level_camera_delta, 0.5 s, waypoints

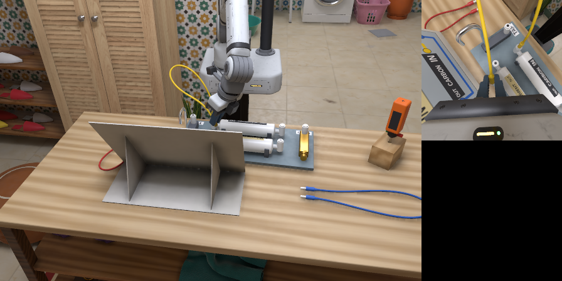R -6 644 1006, -32 91 26, 67 2 74, 11. Base. Camera 1597, -2 58 81, 100 3 0

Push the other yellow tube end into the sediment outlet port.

R487497519528495534489
